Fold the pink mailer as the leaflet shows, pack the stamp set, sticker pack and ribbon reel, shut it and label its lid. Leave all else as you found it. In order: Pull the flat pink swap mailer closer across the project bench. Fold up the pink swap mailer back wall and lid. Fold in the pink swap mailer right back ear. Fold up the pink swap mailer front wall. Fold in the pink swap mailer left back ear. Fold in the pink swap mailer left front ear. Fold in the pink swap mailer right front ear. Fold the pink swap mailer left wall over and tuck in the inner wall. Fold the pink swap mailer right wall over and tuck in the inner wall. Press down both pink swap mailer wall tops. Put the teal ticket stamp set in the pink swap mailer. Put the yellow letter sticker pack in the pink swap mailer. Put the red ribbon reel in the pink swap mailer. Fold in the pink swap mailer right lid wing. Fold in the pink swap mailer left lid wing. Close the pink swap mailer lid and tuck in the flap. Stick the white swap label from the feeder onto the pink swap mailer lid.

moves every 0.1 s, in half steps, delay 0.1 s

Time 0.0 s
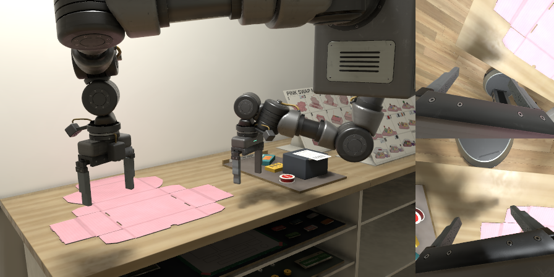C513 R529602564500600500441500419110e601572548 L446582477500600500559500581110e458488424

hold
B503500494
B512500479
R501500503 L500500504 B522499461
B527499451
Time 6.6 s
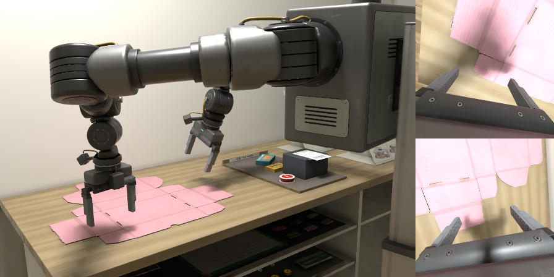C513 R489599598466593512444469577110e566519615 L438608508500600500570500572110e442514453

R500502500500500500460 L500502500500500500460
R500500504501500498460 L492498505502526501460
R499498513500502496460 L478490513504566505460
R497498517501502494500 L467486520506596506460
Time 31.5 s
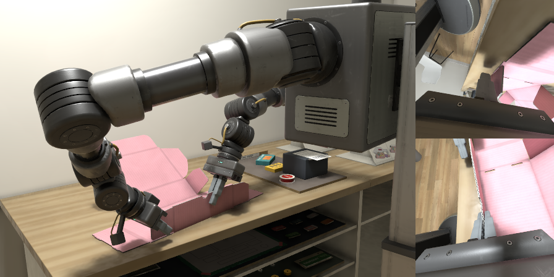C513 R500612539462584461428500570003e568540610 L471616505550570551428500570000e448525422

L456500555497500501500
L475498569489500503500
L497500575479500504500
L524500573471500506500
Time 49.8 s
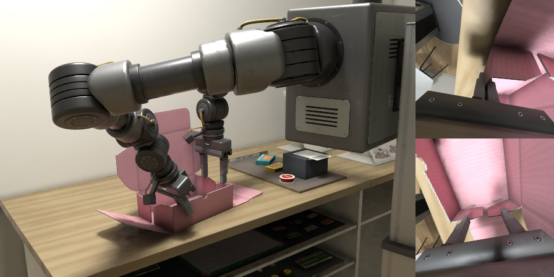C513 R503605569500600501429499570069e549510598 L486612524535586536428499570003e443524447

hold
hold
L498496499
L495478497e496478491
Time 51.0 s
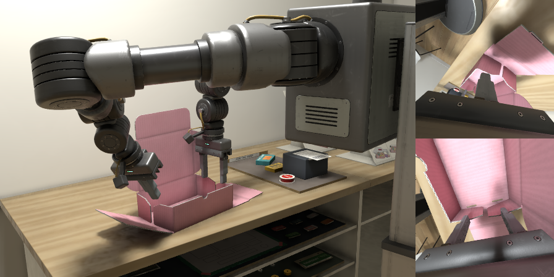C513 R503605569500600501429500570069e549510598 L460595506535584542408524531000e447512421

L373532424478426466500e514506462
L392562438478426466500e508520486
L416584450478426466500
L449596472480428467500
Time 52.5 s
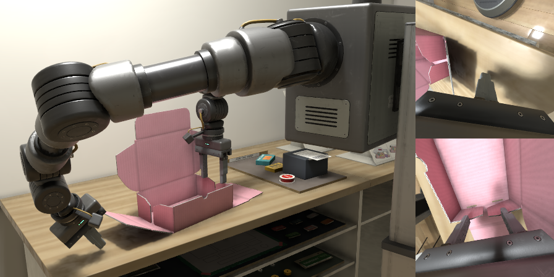C513 R503605569500600500429500570069e549510598 L435618491529581550435555448000e449522418

L547506549499498502500
L546486548495498504500
L526460530490498508500
L521434527488498512500
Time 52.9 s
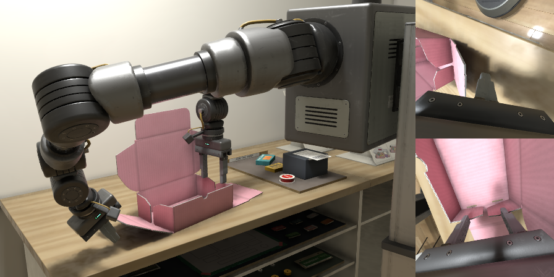C513 R503605569500600500429500570069e549510597 L443615499526584548434552446000e449521419

L528422531487496513520
L534422537484496516500
L538432541480496518540e483460541
L541448545477496519500
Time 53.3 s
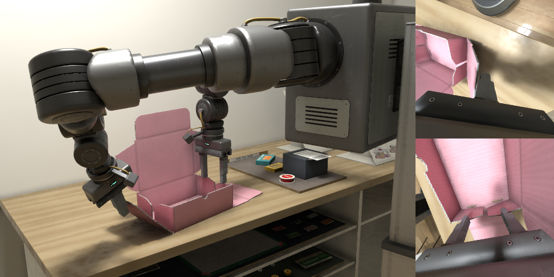C513 R503605569500600500429500570070e549510598 L450600505515591539431538439000e447514422

L541460548479496520540
L543470549480496518540
L546478551481496517540
L547492549482496515540
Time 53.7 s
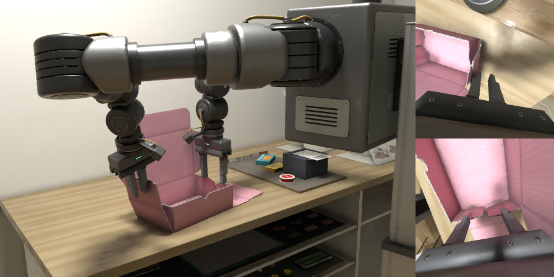C513 R503605569500600500429500570069e549510597 L458593515502597526429519432031e443509440

L547504549483496518531
L541520541483496518500
L534532537484496516500e513492627
L524554530e513500596
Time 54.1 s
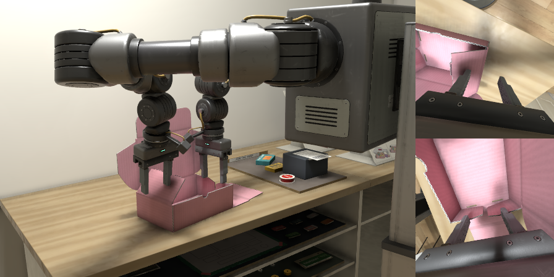C513 R503605569500600500429500570069e549510597 L467596523489598514430502429061e443507466

L515572530495498501497
L506578517498500499500
L499574506500500500489
L495570497
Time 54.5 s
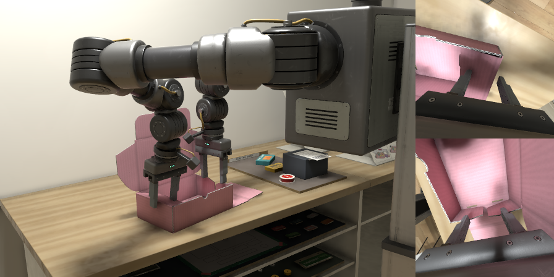C513 R503605569500600500429500570069e550510598 L469610527488598512430500429047e445515475

L494564494500500500491
L492546493
L491522492500500500489
L489508491
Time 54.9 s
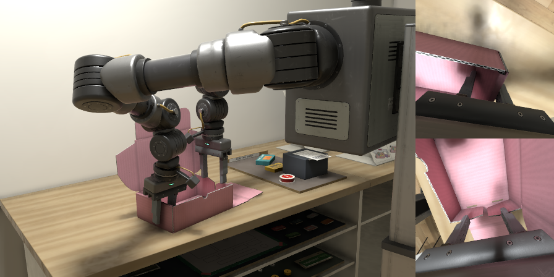C513 R503605569500600500429500570069e550510598 L468619526488598512430500429032e446521474

L487504490
hold
L491504492497500501478
hold
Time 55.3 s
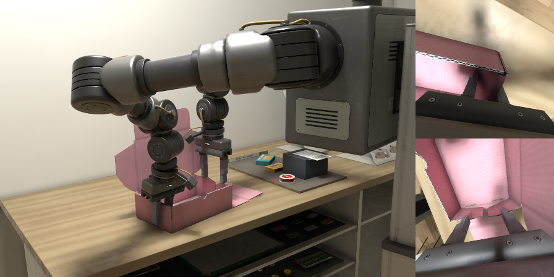C513 R503605569500600500429500570069e550510598 L467619525489598513430501429027e445521471

hold
hold
L498508496
L498516496
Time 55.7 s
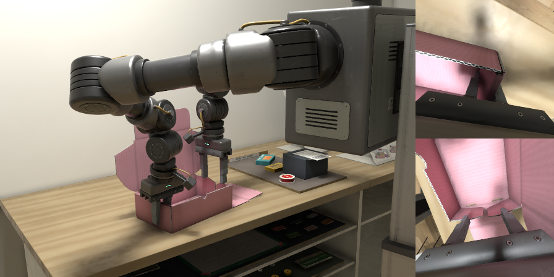C513 R503605569500600500429500570069e550510598 L466619525489598514430502429022e445521470

L498524496
L498532496
L498536496
hold
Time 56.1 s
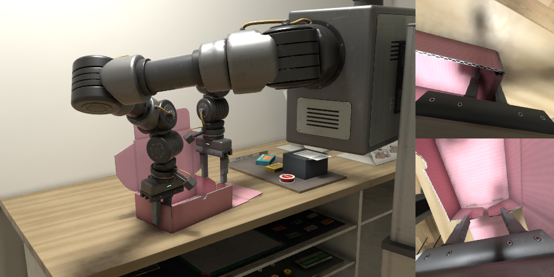C513 R503605569500600500429500570069e549510598 L466619525488598513430501429022e445522471

hold
hold
hold
hold
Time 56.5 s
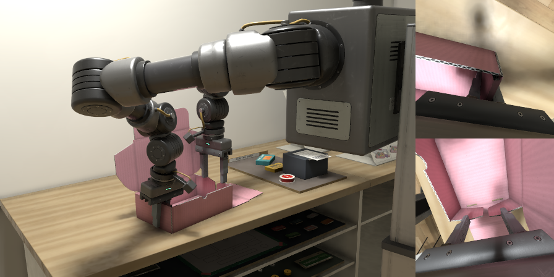C513 R503605569500600500429500570069e550510598 L466621524487598513430500429014e445523471

hold
L502514504500500500518
L502506504
L502496504
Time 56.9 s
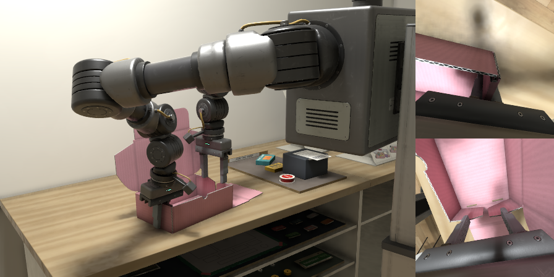C513 R503605568500600500429500570069e550510598 L466621524487598512430499429010e445523471

L503494507
L500496504
L499498502
L497498501500500500472
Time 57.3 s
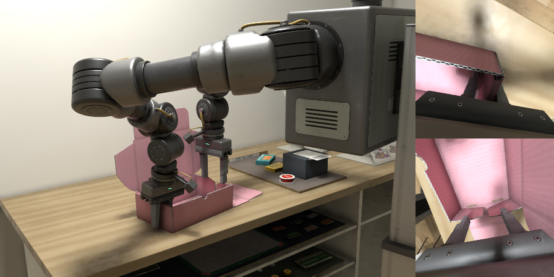C513 R503605568500600500429500570069e550510598 L466621524487598512430500429027e445523472

L497498501
hold
hold
hold
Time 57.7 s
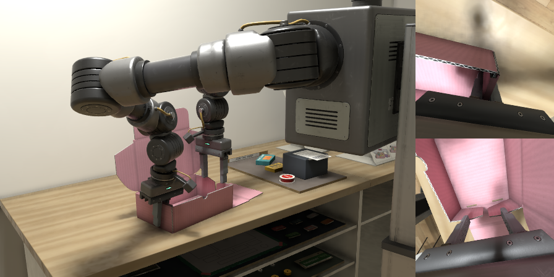C513 R503605569500600501429500570069e550510598 L466620524487598512430500429009e445522471

hold
L502500504501500498507
hold
hold
hold
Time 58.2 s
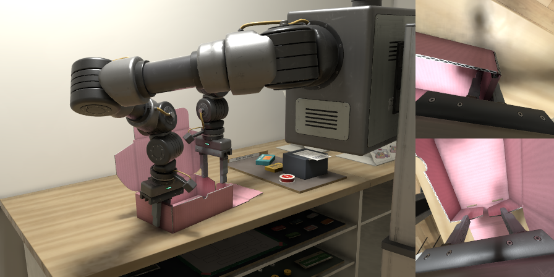C513 R503605569500600501429500570069e549510598 L466620524488598513430500429016e445522471

hold
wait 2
L499496502
L499490502498500499490
hold
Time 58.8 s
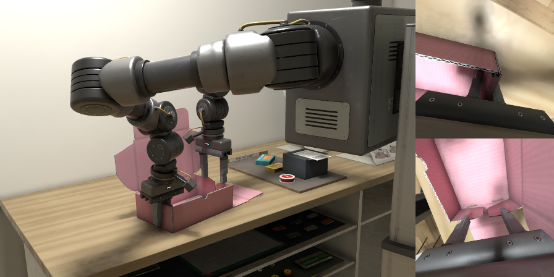C513 R503605569500600500429500570069e550510598 L466619524488598512430500429016e445521471

L499496502
L499500502500500500500
hold
hold
L500504504
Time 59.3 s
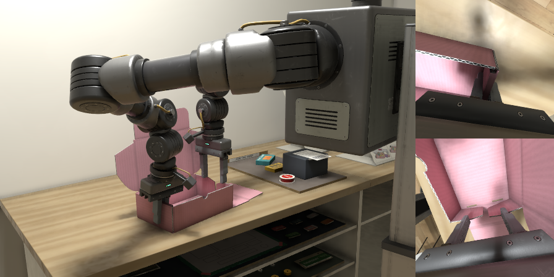C513 R503605569500600501429500570069e549510598 L466618524488599512430500429009e445521471

L500512504500500500504
R499512502 L500522504
L500530504
L501536503
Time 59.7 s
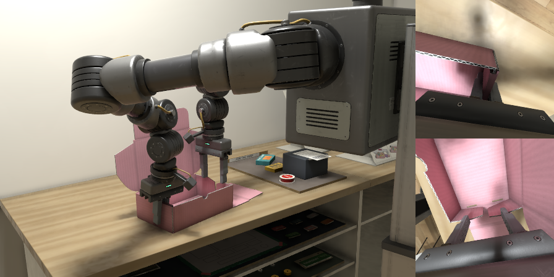C513 R503605569500600500429500570069e549510598 L466620524487598512430499429010e445522471

L501528503501500498490
hold
L501518503501500498504
hold
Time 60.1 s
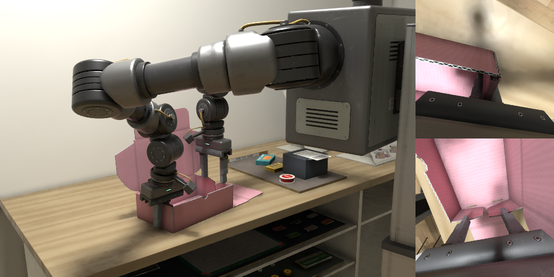C513 R503605569500600500429500570069e549510598 L466621524487598512430500429009e445523471

hold
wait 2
R499504502 L501510503498500499490
R502494501 L501504503
R520472498
